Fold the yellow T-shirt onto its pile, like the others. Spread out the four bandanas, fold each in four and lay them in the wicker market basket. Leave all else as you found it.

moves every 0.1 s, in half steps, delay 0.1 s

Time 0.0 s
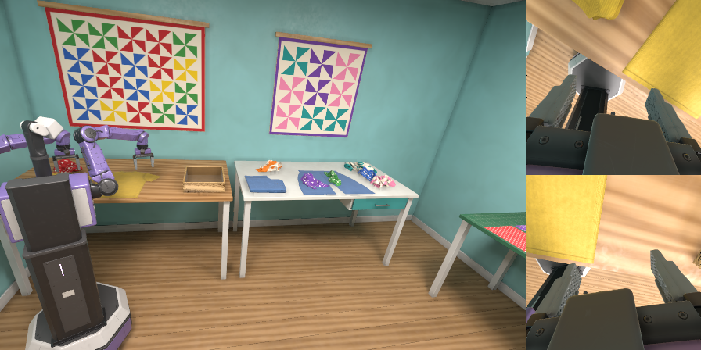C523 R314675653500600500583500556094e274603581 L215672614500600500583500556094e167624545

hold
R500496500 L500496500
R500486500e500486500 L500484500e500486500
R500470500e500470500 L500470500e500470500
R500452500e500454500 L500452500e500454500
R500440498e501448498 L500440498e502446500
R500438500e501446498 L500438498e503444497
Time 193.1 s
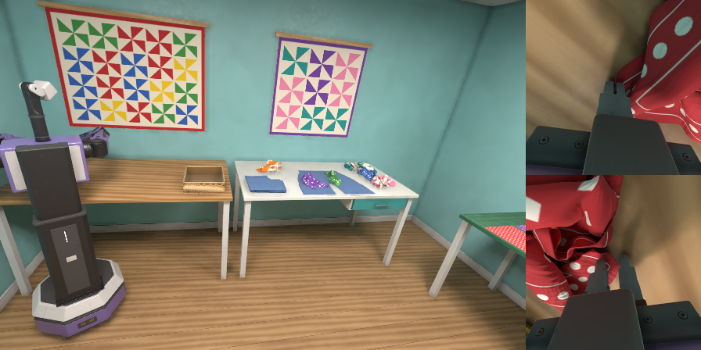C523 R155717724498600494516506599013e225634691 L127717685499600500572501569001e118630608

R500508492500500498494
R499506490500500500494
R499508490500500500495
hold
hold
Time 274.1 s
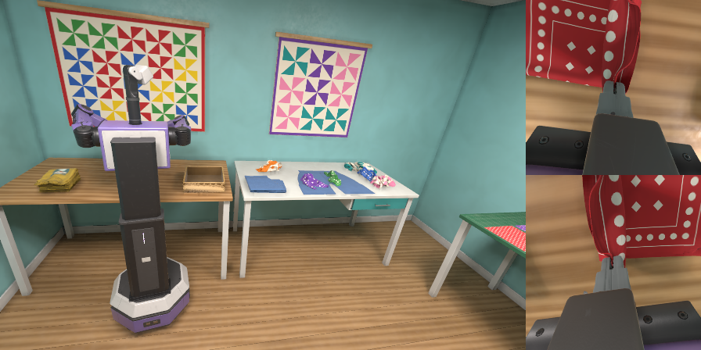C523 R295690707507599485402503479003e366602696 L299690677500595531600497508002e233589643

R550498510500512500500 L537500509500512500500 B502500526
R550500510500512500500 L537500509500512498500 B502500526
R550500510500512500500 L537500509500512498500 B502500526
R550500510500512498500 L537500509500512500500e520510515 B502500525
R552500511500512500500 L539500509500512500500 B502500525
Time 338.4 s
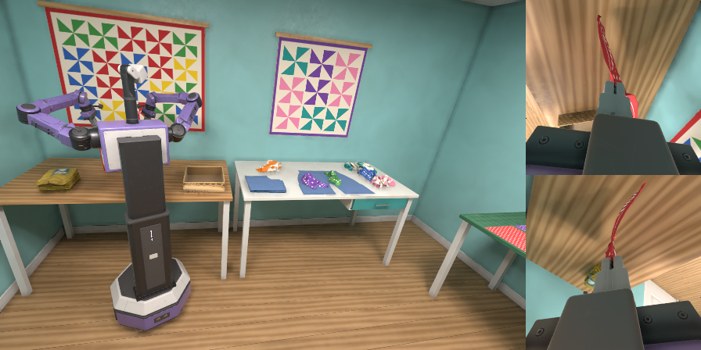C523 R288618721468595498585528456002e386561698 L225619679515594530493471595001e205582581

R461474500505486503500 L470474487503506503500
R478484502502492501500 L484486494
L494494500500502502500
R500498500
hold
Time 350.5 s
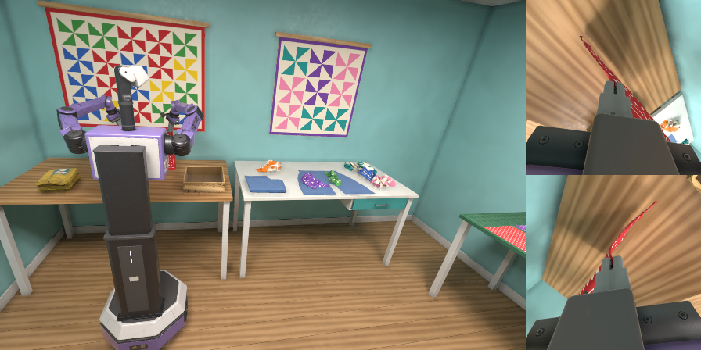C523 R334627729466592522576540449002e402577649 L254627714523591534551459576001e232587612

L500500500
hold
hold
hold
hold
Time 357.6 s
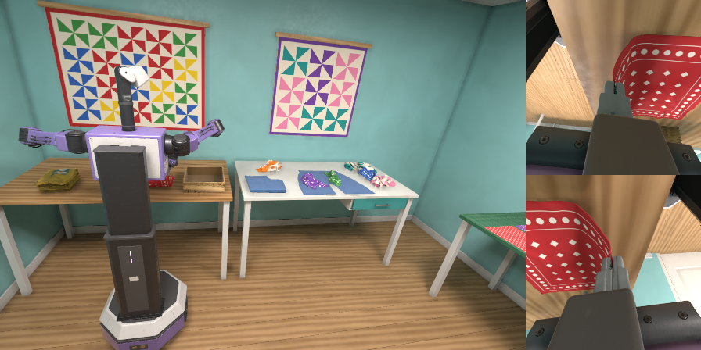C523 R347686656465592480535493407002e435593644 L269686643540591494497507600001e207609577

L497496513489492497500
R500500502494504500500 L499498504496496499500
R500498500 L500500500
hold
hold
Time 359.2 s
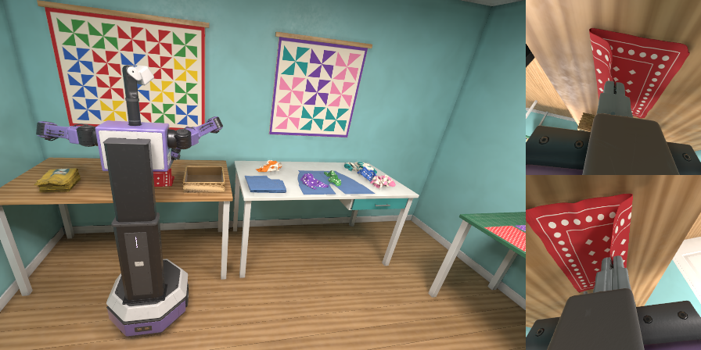C523 R341686688465590475531487406002e429594673 L262686674542590491494513599001e202609607

hold
hold
hold
hold
hold
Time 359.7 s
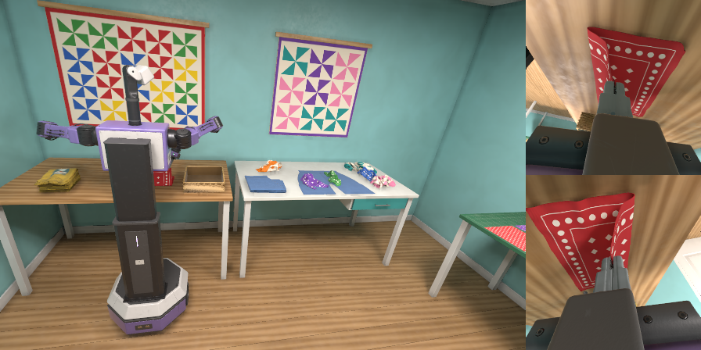C523 R341686688465590476531487406002e428594676 L262686675542590492494512599001e202609610

hold
hold
hold
hold
R500502502
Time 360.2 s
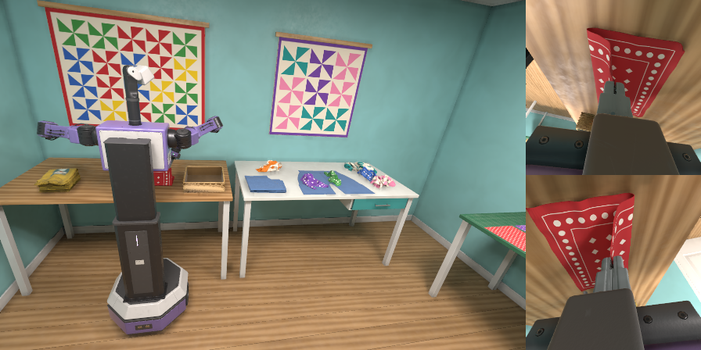C523 R341686688465590476531487406002e428594676 L262686675542590492494512599001e202609610

R501504510496504499500 L499504511496496501500
R499508519493508496500 L499508521490492501500
R498514532486514493500 L498516533484486502500
R498524542481518490500 L497524544478482502500
R496530549479520489500 L494530549476480502500
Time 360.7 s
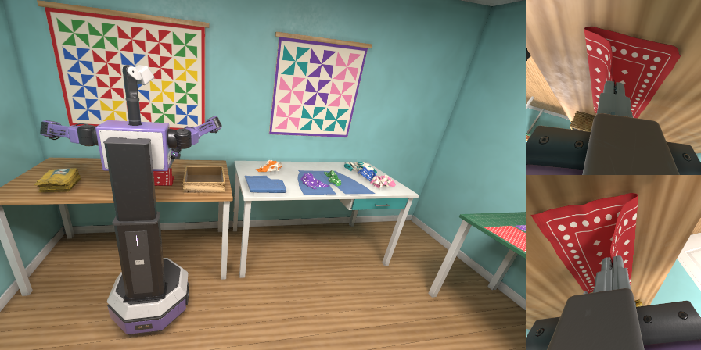C523 R341688692466590473526481405002e426595677 L262688679542590488488518598001e203609614

R493534547481520488500 L494534551476482504500
R492536543482518488500 L493536547480484503500
R494540541485514489500 L494540543483486504500
R493544539487512491500 L493544539484486504500
R493546537487512491500 L493546537484488504500
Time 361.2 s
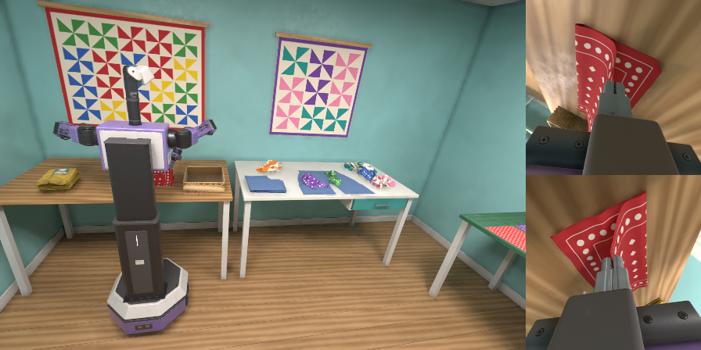C523 R339696702469588464511466407002e417602682 L261696689542588478476534591001e210612628

R494550534487514491500 L492550535484486504500
R496550532486516493500 L494550533484486502500
R496546526488514495500 L494546526486486502500
R497540521490512494500 L497540521488488501500
R498532515493510496500 L498530515492490502500
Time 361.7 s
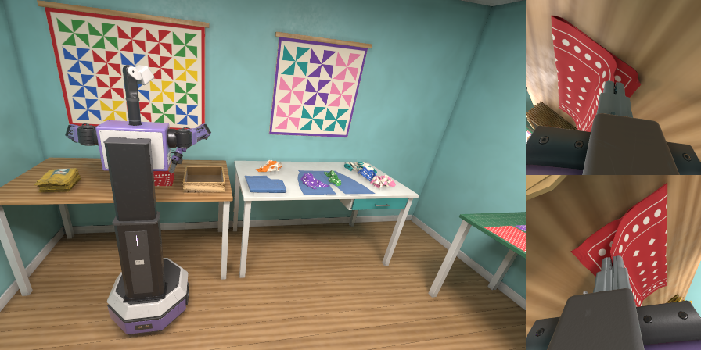C523 R338706709470586458499456410002e407611684 L259706697543586472466544583001e220619639

R499524511 L498524509494492501500
R499512504498504499500 L499512504
R500504502
hold
L500500500
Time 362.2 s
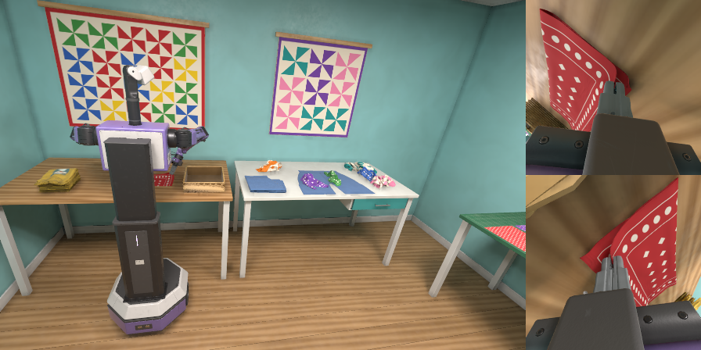C523 R338710711470585457495453412002e403616685 L259710698544585471462547580001e224622642

hold
hold
R499508504498502500500 L499508504500498500500
R500516506 L500514506500498498500
R498522509498504500500 L498522509498496499500
R499522511498504500500 L498522509498496499500
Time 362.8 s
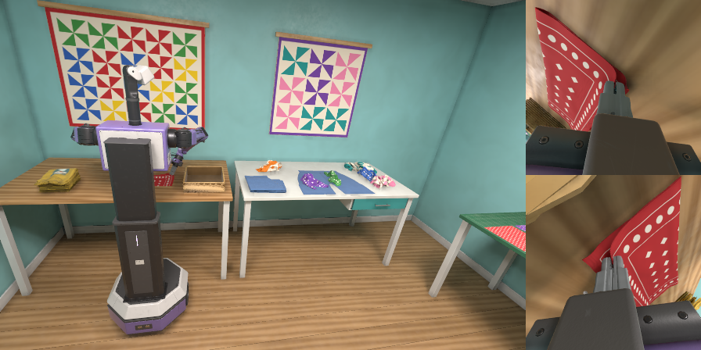C523 R338712712469585456494452412002e402617685 L259712699545585471462547580001e225623642

R501518510 L500520508
R500514506 L500514506
L500508502500498500500
R500504500
L500500500
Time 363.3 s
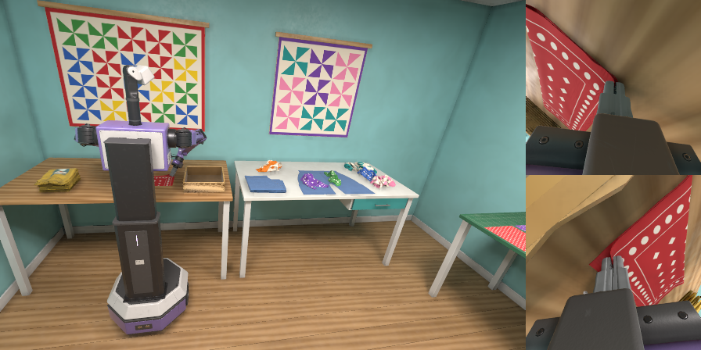C523 R338715713468584456493452413002e399621684 L259715700546584471461548578001e228626644

hold
hold
R500498500500500500513 L500498500500500500515
R500496500 L500496500
R502498501 L499496502
R500498502 L500496502
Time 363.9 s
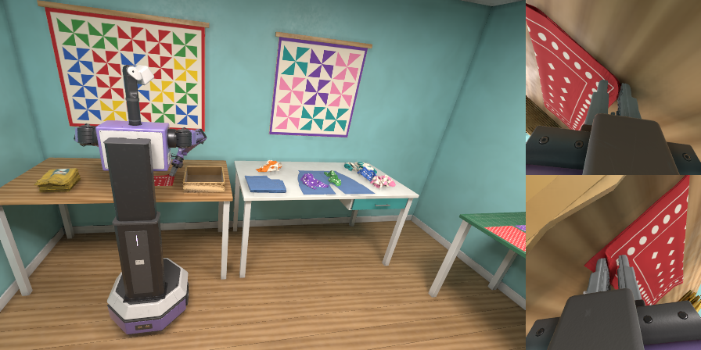C523 R338714713468584456493452413015e399620684 L259715700546584471460548578016e228626644

R500498502
hold
hold
hold
hold
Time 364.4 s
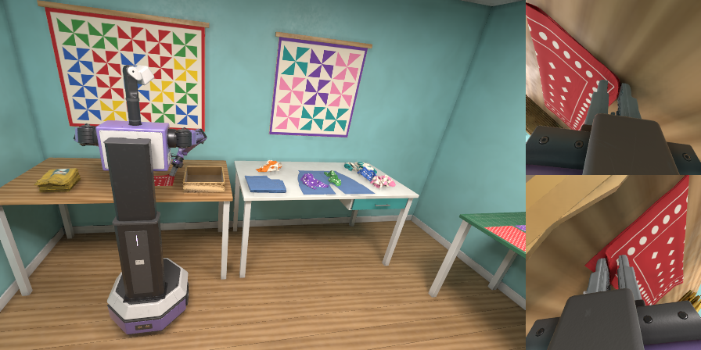C523 R338714713468584456493452413015e400620684 L259714700546584471460548578016e227626644

R501496506501502498503 L495496505500500502503
R505490511503502495508 L490492511501500506508
R510484522506504492500 L484484517504498509500
R511480526508504492500 L480480519505498511500
R509484520509502494500 L484484517504498509500
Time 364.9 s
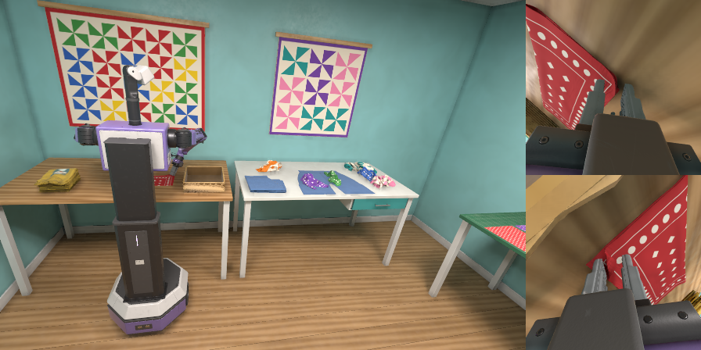C523 R339713715470586458491453412023e399619685 L257713702544586472459546578024e227625644

L492492508
hold
R500500500
hold
L500498500500500502500
R500494500501504498500 L504490499503502505500
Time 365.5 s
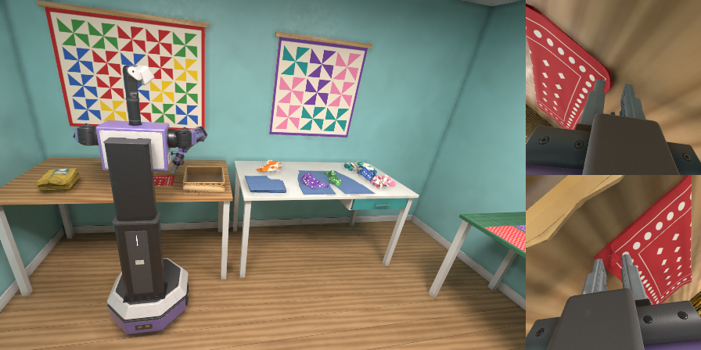C523 R340711718472588461488457410023e400616685 L255711704540588474456543579024e227623644

R500484502506508492500 L510482498509506512500
R499472504511512487500 L519468495514510521500
R500464506516514483503 L525460494520512528500
R500468506518516483500 L529460491520514532500
R501476506518516483500e498448500 L532468488522516531500e486466495
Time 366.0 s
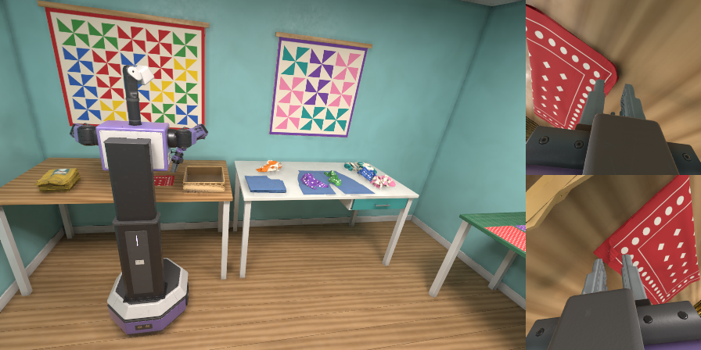C523 R339706719477592470479465409026e402608685 L259705703527594481456530585024e222614642

R499486502513514486500 L533478483518524522500e494468500
R496494501510510489500 L536486480514534513503
R495500497506508492500 L537492476510540506500
R495500497504508493500 L540494471509544504500
R497498495505508495500 L541494467509544502500
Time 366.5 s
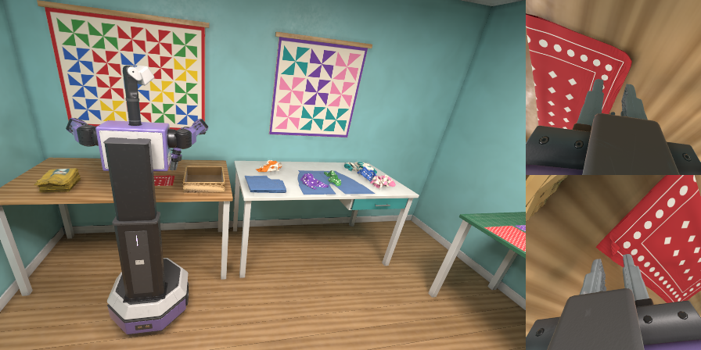C523 R339704719483596480468475409026e401603686 L265702700511599489471514595027e221609642

R496500493507508494500 L542494462507544502500
R496500491507508494500 L542494461507542502500
R495500489506506492500 L542496461507542504500
R493498489505506495500 L544496460507542502500
R495500489505508495500 L544496462507542502500
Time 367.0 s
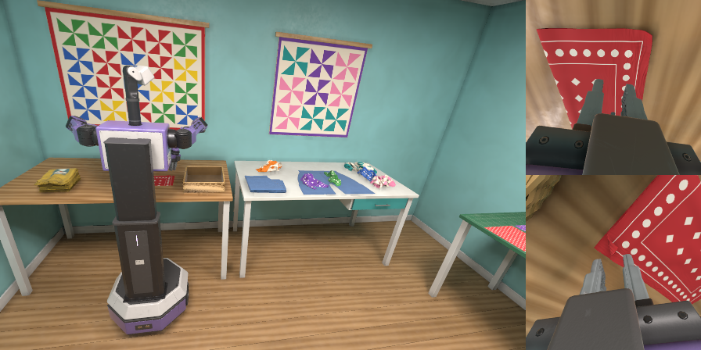C523 R338704718486598485462481410026e400600685 L274700692505600492503507600027e221606642

R496500491507508494500 L544498460507542502500
R495500489506508492500 L544498464509544504500
R493498489507508494500 L545498466509544504500
R495500489505508495500 L545500468507542502500
R496500491505506495500 L546500472504542501500
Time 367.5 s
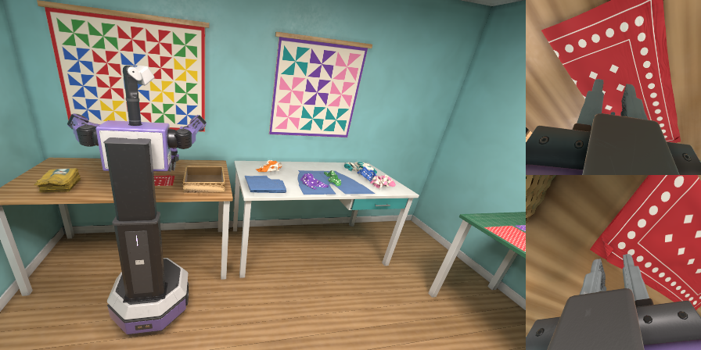C523 R337704715490599490456487411026e398597685 L284700684501600498535502594027e223603644

R496502491505506495500 L549500475502542501500
R494504491505506495500 L549500475502544500500
R493504489505506495500 L549500475500544500500
R493506489503506495500 L550502477500544500500
R493508489503506495500 L552502478500544500500
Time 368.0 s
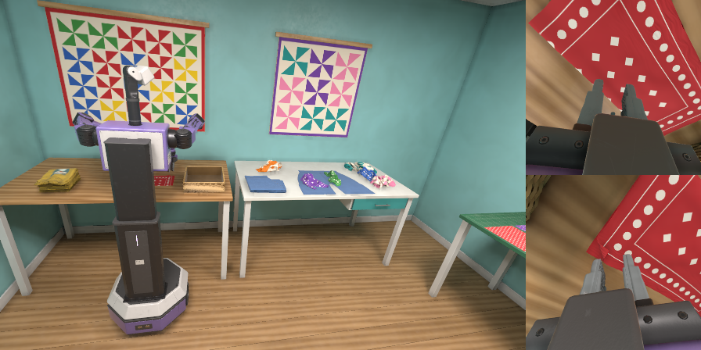C523 R336704713494600494451492413026e395595685 L295700678500600500564500577027e229602648

R493510489503506495500 L555502480500544500500
R495510489505506495500 L555502480500544500503
R495510489505506495500 L555504482500542500500
R493512489505506495500 L554504484500542500500e538506521
R493512489 L548504486500538498500
